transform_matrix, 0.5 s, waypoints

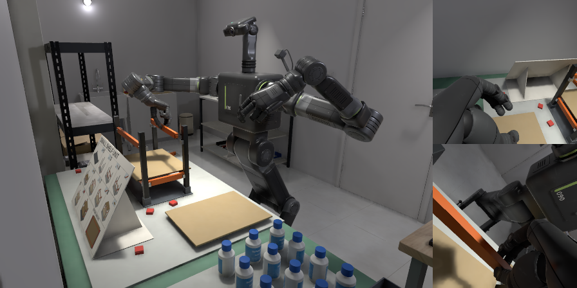R 362 -140 282, 0 30 -95, -100 3 1, 6, tips 15 36 124, 23 57 125, 6 57 126, -9 40 60, -19 36 57. L 298 374 409, 6 -64 -77, -99 -10 0, 29, tips 15 -25 125, 24 -69 126, 7 -69 125, -10 -40 66, -21 -39 60. Base. Camera 867 1055 598, -53 -79 -30, -83 55 0
right matrix: -0.030 -1.000 0.002 0.362 -0.952 0.029 0.304 -0.140 -0.304 0.008 -0.953 0.282; gripper: 0.006; thumb: 0.015 0.036 0.124; index: 0.023 0.057 0.125; middle: 0.006 0.057 0.126; ring: -0.009 0.040 0.060; little: -0.019 0.036 0.057
left matrix: 0.083 -0.994 0.064 0.298 -0.761 -0.105 -0.641 0.374 0.644 0.004 -0.765 0.409; gripper: 0.029; thumb: 0.015 -0.025 0.125; index: 0.024 -0.069 0.126; middle: 0.007 -0.069 0.125; ring: -0.010 -0.040 0.066; little: -0.021 -0.039 0.060
base: 0.000 0.000 0.000

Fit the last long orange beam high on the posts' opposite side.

right matrix: -0.005 -1.000 -0.010 0.344 -0.951 0.002 0.309 -0.144 -0.309 0.011 -0.951 0.283; gripper: 0.000; thumb: 0.017 0.057 0.117; index: 0.022 0.048 0.122; middle: 0.006 0.046 0.121; ring: -0.010 0.040 0.060; little: -0.018 0.036 0.058
left matrix: 0.082 -0.995 0.065 0.298 -0.762 -0.105 -0.639 0.374 0.643 0.003 -0.766 0.409; thumb: 0.015 -0.024 0.125
